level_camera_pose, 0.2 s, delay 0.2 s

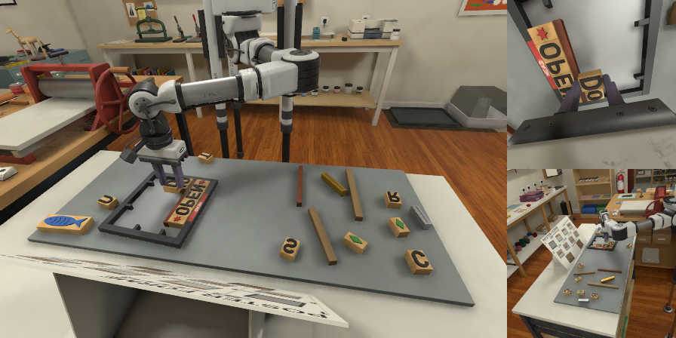R -237 397 499, 0 100 0, -97 0 25, 41. Base. Camera 469, -2 59 81, 100 4 0
R441599375500600500403500525041 B500500500

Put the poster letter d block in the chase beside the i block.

R441604375500600500403500525033
